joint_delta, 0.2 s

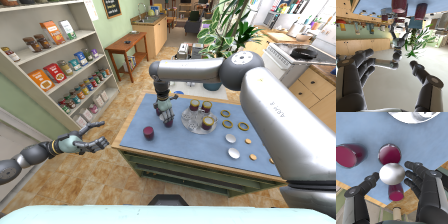R joints 102 -3 -114 68 -73 21 -55, 577 31 1013, -1 -2 -100, -81 -59 3, 59, tips 0 -38 145, 23 37 147, 0 38 147, -23 36 147. L joints 80 104 -121 120 14 52 -30, 395 298 1115, 44 -90 -2, 90 44 1, 83, tips 0 52 145, 23 -49 147, 0 -49 147, -23 -49 147. Torso joints 819. Base. Camera 133 4 1544, 67 0 -74, 1 -100 0

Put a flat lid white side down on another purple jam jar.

R497506490486504504482497t500501500i500500500m500498500r500500500 L500500500500500499500501t500500500i500500500m500500500r500500500 B500500500
